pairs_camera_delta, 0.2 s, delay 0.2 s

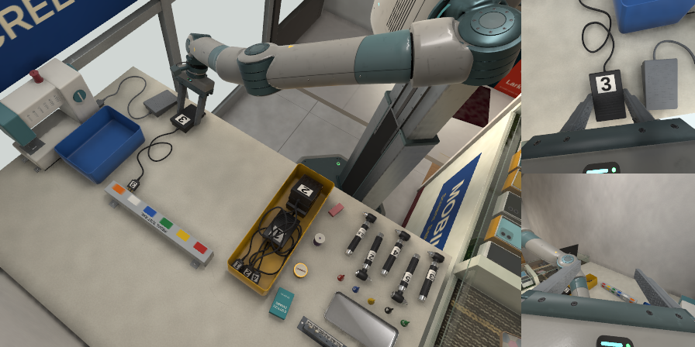R -225 -504 763, 8 93 -35, -99 10 3, 128. L -254 -205 1175, -27 70 66, -80 -54 24, 69. Camera 966, 6 -48 -87

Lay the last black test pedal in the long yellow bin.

R: position x=+0 y=+0 z=+0 rotation rx=+0.1 ry=+0.0 rz=+0.0 | L: position x=+1 y=-10 z=-26 rotation rx=-0.1 ry=+0.0 rz=-0.3 grip=-10
